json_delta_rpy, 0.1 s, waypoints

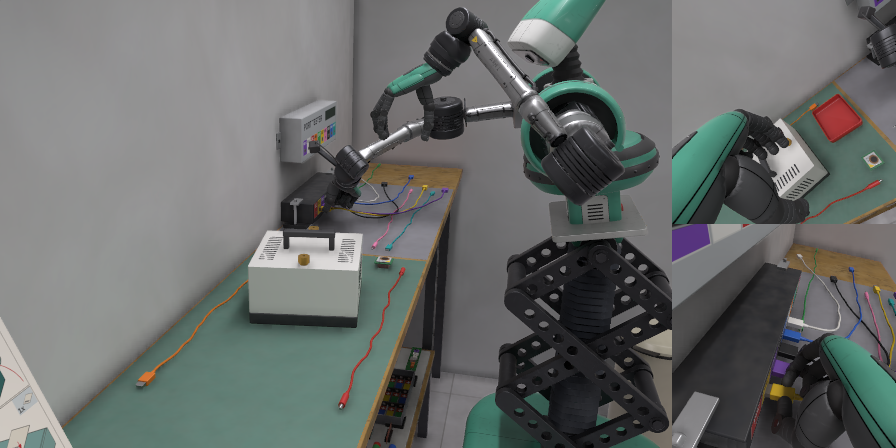R 625 -25 31, 47 -8 -88, -8 -100 5, 2, tips 15 34 106, 18 59 109, 7 45 62, -10 43 56, -22 42 51. L 372 332 308, 0 0 -100, -100 0 0, 61, tips 15 -9 125, 21 -85 126, 4 -85 125, -12 -86 122, -27 -87 110. Base. Camera 169 1622 538, 24 -92 -30, -97 -26 1

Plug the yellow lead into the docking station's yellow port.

{"right": {"position": {"x": 1.9, "y": 0.0, "z": 2.2}, "rotation": {"roll": 0.1, "pitch": -0.1, "yaw": 0.1}, "grip": 0.01, "thumb": {"thumb_x": 1.0, "thumb_y": 2.9, "thumb_z": -1.6}, "index": {"index_x": 0.9, "index_y": -3.0, "index_z": -1.7}, "middle": {"middle_x": 0.0, "middle_y": -0.7, "middle_z": 0.9}, "ring": {"ring_x": -0.1, "ring_y": 0.0, "ring_z": -0.5}, "little": {"little_x": 0.5, "little_y": 0.1, "little_z": 0.2}}, "left": {"position": {"x": 1.2, "y": 0.1, "z": -0.3}, "thumb": {"thumb_x": 0.1, "thumb_y": 0.3, "thumb_z": 0.0}, "index": {"index_x": 0.0, "index_y": 0.6, "index_z": 0.0}, "middle": {"middle_x": 0.0, "middle_y": 0.4, "middle_z": 0.0}, "ring": {"ring_x": 0.0, "ring_y": -0.2, "ring_z": 0.0}}, "base": {"forward": -0.5, "left": 0.1, "turn_left": 0.0}}
